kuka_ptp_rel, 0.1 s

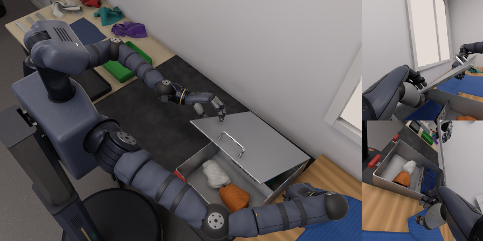R joints 44 77 -28 49 105 -100 -101, 416 -646 1013, 4 -9 -100, 33 94 -7, 24, tips 15 27 124, 21 67 125, 4 66 125, -13 67 122, -27 69 109. L joints 73 8 -90 101 -3 -29 108, 450 -268 1093, 3 -80 -60, -66 43 -62, 14, tips 15 -32 124, 21 -61 125, 4 -62 125, -12 -62 122, -28 -65 109. Torso joints 737. Base. Camera -146 -738 2062, 41 45 -79, 73 -68 -1

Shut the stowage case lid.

R: PTP_REL {A1 0.05, A2 -0.04, A3 -0.01, A4 -0.06, A5 -0.05, A6 -0.03, A7 -0.03}
R: GRIP(24.1)
L: PTP_REL {A1 0.26, A2 -0.05, A3 -1.48, A4 0.69, A5 -1.95, A6 -0.04, A7 0.54}
L: GRIP(12.3)
